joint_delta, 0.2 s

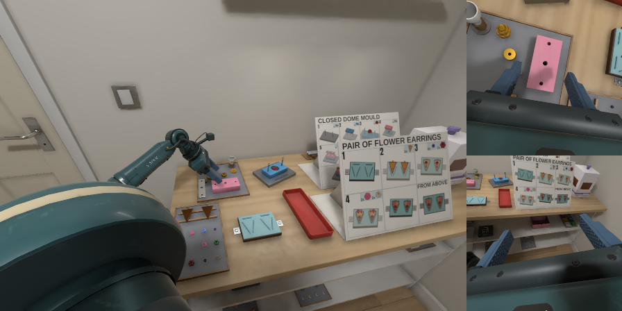R joints -18 50 76 138 -67 82 -32, 299 -342 1128, 77 54 -34, 64 -67 38, 110. L joints -9 60 28 99 -96 80 -38, 431 478 882, 50 -33 -80, -56 -83 -1, 72. Torso joints 333. Base. Head 44 31. Camera 94 63 1285, 62 60 -51, 70 -72 0

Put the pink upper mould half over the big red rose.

L487497516503501507494500 B500500500 E499500
